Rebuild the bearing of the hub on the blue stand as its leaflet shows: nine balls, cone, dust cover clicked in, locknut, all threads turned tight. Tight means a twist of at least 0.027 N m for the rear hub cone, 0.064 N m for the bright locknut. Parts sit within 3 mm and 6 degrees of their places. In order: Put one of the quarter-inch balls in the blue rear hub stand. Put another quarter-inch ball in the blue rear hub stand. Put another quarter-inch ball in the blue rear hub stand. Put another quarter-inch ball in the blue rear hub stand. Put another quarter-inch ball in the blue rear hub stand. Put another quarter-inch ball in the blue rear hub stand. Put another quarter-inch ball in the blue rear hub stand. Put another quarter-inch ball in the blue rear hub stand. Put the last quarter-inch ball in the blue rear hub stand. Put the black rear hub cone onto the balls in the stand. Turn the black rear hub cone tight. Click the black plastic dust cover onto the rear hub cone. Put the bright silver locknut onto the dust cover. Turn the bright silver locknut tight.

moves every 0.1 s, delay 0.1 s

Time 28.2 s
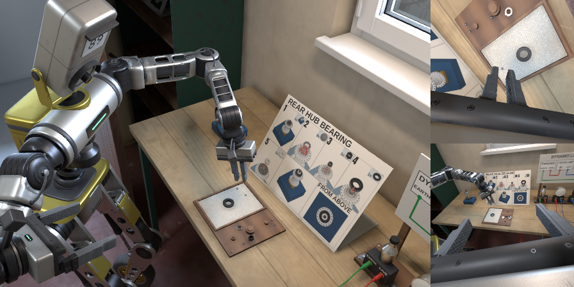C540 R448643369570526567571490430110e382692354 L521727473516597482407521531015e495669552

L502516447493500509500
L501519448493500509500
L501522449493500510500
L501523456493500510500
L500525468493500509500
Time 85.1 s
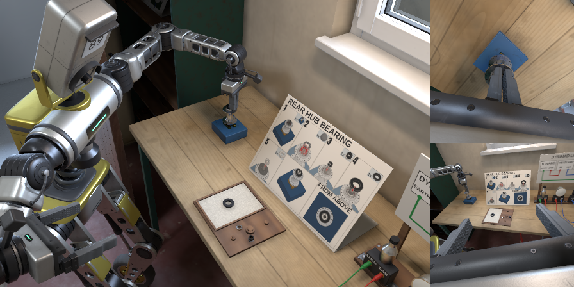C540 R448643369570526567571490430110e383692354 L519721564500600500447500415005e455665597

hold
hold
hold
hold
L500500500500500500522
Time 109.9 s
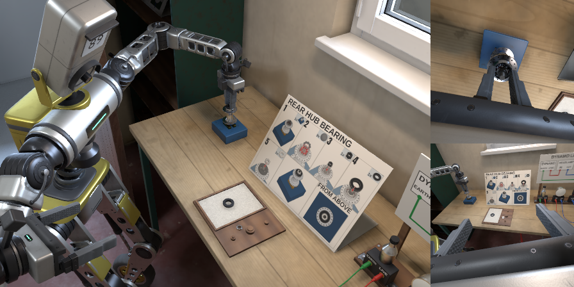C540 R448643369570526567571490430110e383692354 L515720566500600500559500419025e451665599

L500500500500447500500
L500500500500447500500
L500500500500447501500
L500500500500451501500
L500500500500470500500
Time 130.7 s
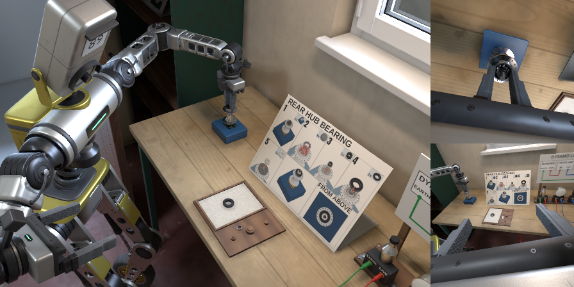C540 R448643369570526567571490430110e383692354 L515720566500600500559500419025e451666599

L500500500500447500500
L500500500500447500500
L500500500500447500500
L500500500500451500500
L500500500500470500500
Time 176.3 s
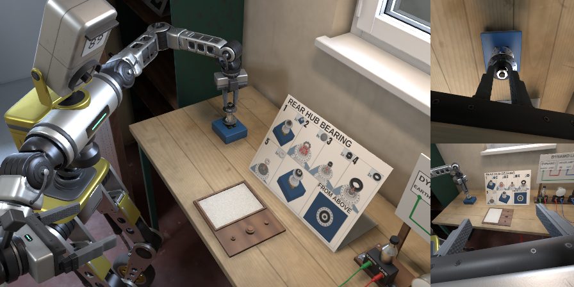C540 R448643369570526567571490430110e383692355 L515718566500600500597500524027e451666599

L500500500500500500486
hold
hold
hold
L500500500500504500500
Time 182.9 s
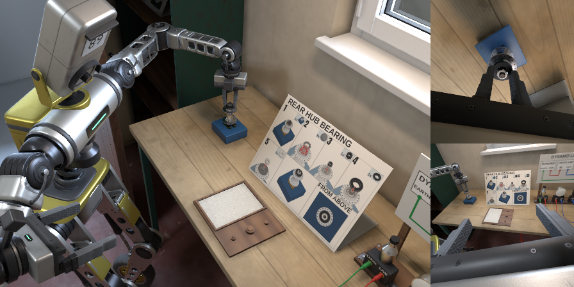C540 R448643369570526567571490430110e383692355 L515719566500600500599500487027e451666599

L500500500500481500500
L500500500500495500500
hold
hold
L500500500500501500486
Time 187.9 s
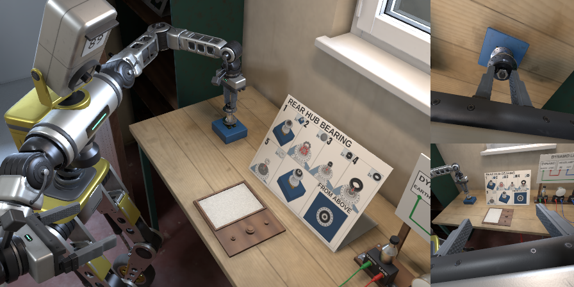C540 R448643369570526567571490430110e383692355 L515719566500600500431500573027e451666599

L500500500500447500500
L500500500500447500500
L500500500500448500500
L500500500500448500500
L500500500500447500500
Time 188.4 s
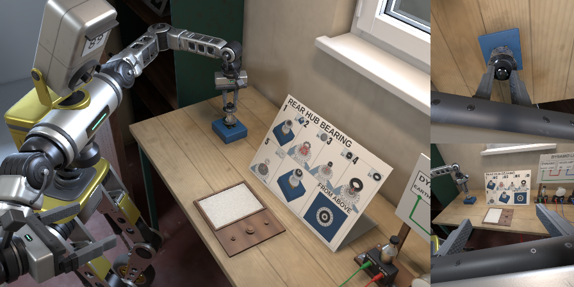C540 R448643369570526567571490430110e383692355 L515719566500600500402500481027e451667599

L500500500500447500500
L500500500500447500500
L500500500500447500500
L500500500500447499500
L500500500500447499500
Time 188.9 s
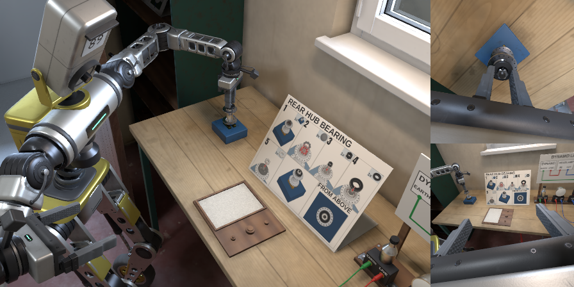C540 R448643369570526567571490430110e383692355 L515719566500600500464500407027e451667599

L500500500500448500500
L500500500500448500500
L500500500500447500500
L500500500500447500500
L500500500500447500500
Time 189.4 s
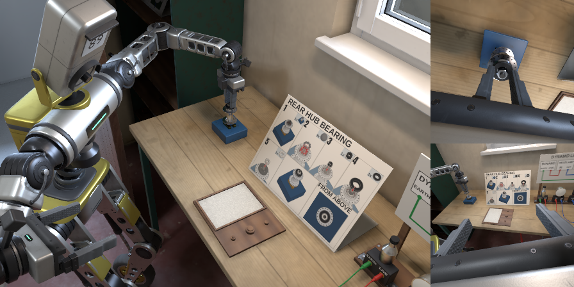C540 R448643369570526567571490430110e383692354 L515719566500600500559500419027e451666599

L500500500500447500500
L500500500500447500500
L500500500500447500500
L500500500500451500500
L500500500500470500500
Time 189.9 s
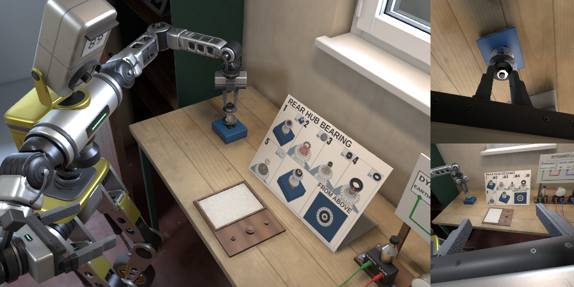C540 R448643369570526567571490430110e383692355 L515719566500600500600500507027e451666599

L500500500500490500500
hold
hold
L500500500500500500486
hold
hold
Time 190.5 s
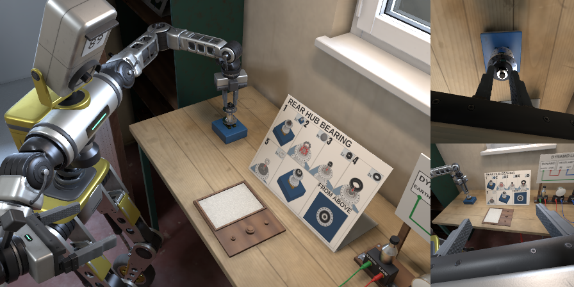C540 R448643369570526567571490430110e383692355 L515719566500600500597500524025e451666599

hold
L500500500500512500500
L500500500500533500500
L500500500500547500500
L500500500500551500500
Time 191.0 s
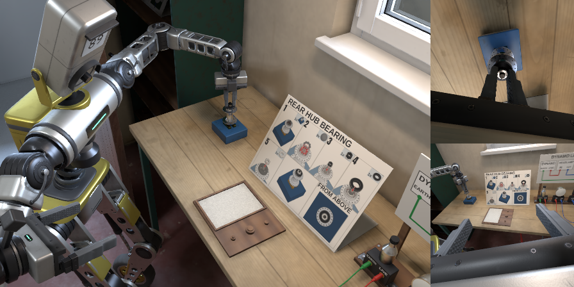C540 R448643369570526567571490430110e383692355 L515719566500600500600500501017e451666599

L500500500500552500500
L500500500500552500500
L500500500500552500500
L500500500500552500500
L500500500500551500500
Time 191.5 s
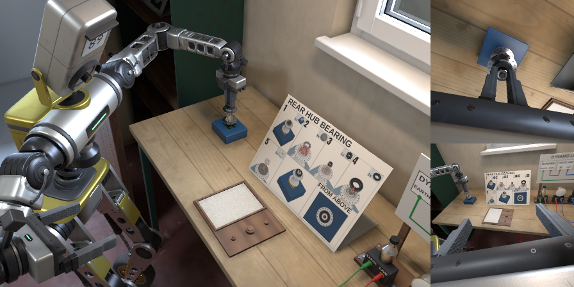C540 R448643369570526567571490430110e383692355 L515719566500600500556500417017e451666599

L500500500500551500500
L500500500500552500500
L500500500500552500500
L500500500500552500500
L500500500500552500500
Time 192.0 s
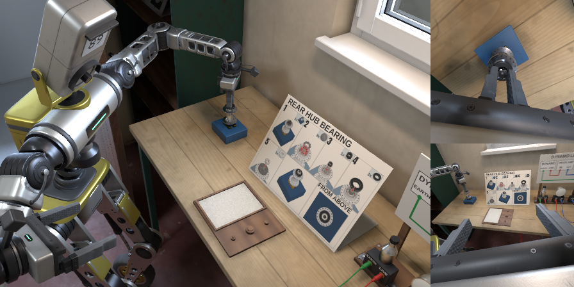C540 R448643369570526567571490430110e383692355 L515719566500600500462500407017e451666599

L500500500500552500500
L500500500500552500500
L500500500500552500500
L500500500500552500500
L500500500500552500500
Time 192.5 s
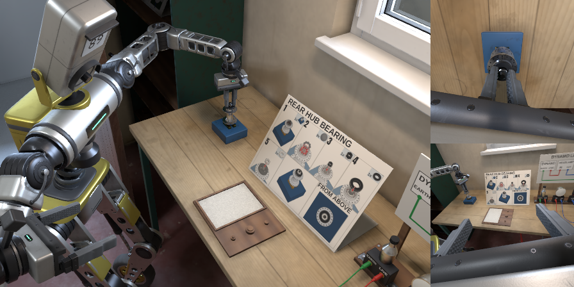C540 R448643369570526567571490430110e383692355 L515719566500600500402500481017e451666599

L500500500500552500500
L500500500500552500500
L500500500500552500500
L500500500500551500500
L500500500500551500500
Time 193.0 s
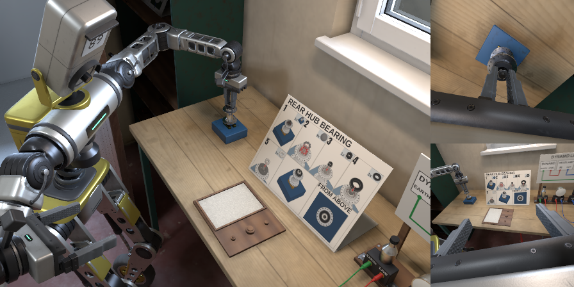C540 R448643369570526567571490430110e383692355 L515719566500600500430500572017e451666599

L500500500500552500500
L500500500500552500500
L500500500500541500500
L500500500500520500500
hold
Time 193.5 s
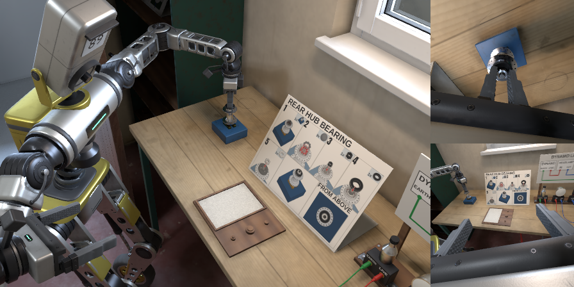C540 R448643369570526567571490430110e383692354 L515719566500600500514500599019e451666599

hold
L500500500500500500527
hold
hold
hold
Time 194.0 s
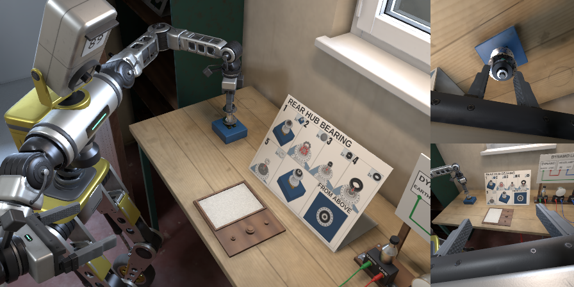C540 R448643369570526567571490430110e383692355 L515719566500600500518500598045e451666599

hold
L500497500
L500494500
L500491500
L500487500500499499500
L499476500501494497500
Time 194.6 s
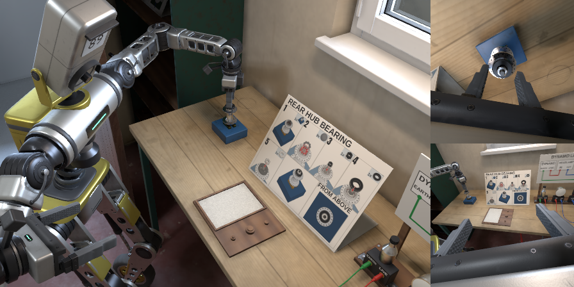C540 R448643369570526567571490430110e383692355 L515716566500600500518500598045e451666599

L497464499502489494500
L492457496502487493500
L486455494502487493500
L480456492502487492500e480473503
L476461491501486492500
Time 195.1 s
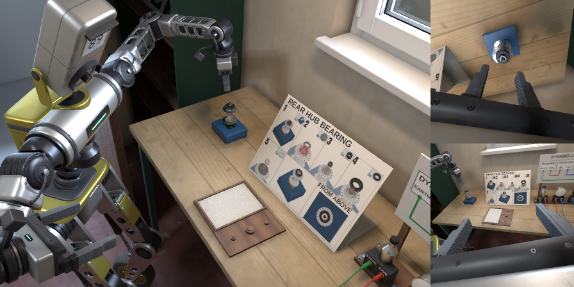C540 R448643369570526567571490430110e383692355 L511695564512599505497495600045e446656600

L478475492500486493500
L482489493500487493500
L489504495499487492500
L495512498499488492500
L498509500500493495500
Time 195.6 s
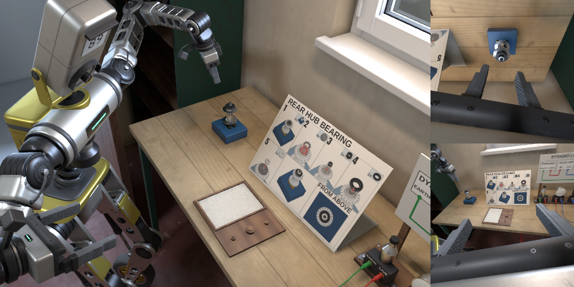C540 R448643369570526567571490430110e383692355 L501687560525596510470498595045e434645601

hold
L500501499
hold
hold
hold
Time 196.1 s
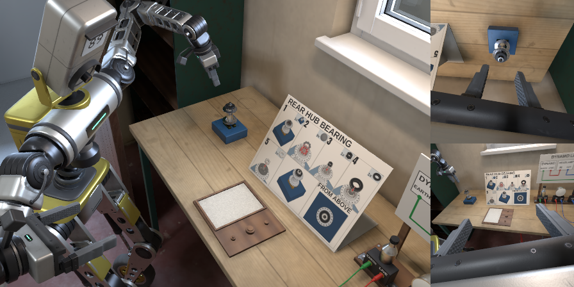C540 R448643369570526567571490430110e383692355 L501689560527596511467499594045e431644601

hold
hold
hold
hold
hold
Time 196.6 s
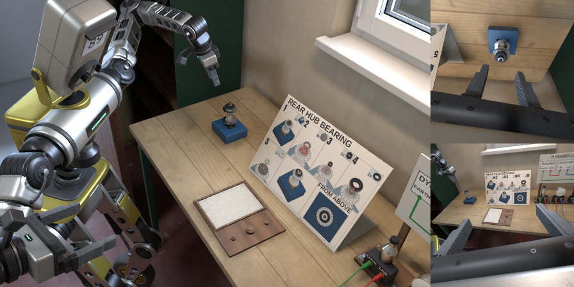C540 R448643369570526567571490430110e383692355 L501689560527596511467499594045e431644601

hold
hold
hold
hold
hold
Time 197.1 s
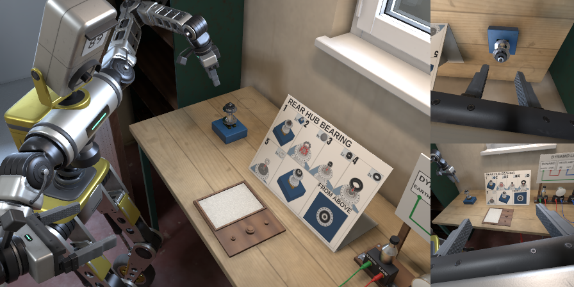C540 R448643369570526567571490430110e383692355 L501689560527596511467499594045e431644601

done
